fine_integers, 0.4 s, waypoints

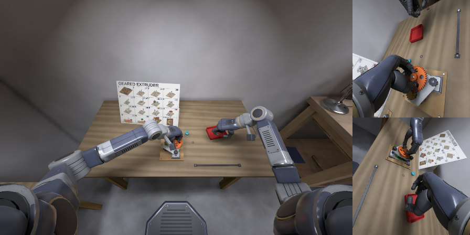R 480 -252 127, 0 0 -100, 34 94 0, 11, tips 18 29 106, 18 65 108, 6 43 74, -10 40 66, -21 39 59. L 468 5 90, 0 0 -100, -65 76 0, 21, tips 15 -28 124, 24 -64 125, 6 -63 125, -10 -40 64, -21 -39 57. Base. Head 0 50. Camera 111 -1 734, 64 0 -77, 0 -100 0
48036,-25223,12746,5352,30922,-4,1072,1751,2858,10648,1770,6534,10771,638,4326,7409,-967,4033,6595,-2137,3912,5949,46810,455,8957,10828,-29444,9,2063,1501,-2771,12396,2356,-6390,12456,580,-6276,12503,-977,-3998,6376,-2147,-3918,5740,0,0,0,-3,8727

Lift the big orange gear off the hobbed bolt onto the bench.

48030,-25220,12752,5353,30923,4,1090,1755,2837,10658,1768,6537,10774,637,4333,7427,-1043,4029,6617,-2111,3913,6001,46828,442,10832,10823,-29446,15,507,1576,-3536,12203,2313,-6028,12424,585,-5804,12361,-971,-3992,5893,-2059,-3969,5456,-7,-16,0,1,8726
